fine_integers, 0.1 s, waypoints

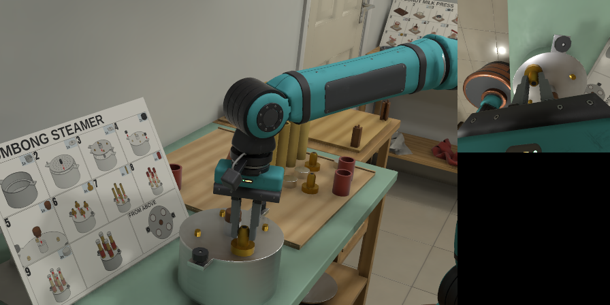R 409 585 966, 0 0 -100, 93 36 0, 20. Camera -23 1442 1514, 45 -81 -39, -86 -51 7
40904,58480,96570,-17754,-25874,-52,1998

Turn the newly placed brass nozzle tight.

40981,58369,96633,-23854,-20404,-42,0
